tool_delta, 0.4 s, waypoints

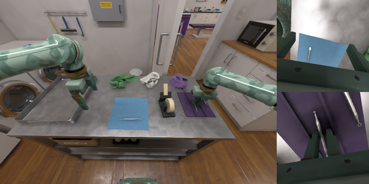R 363 462 361, -1 100 0, 98 1 -21, 16. L -223 319 287, 0 100 -1, -1 1 100, 110. Base. Head 0 45. Camera 478, 0 71 71, 100 0 0

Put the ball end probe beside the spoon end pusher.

R500500501500500500493 L500500500 B500500500 E500500
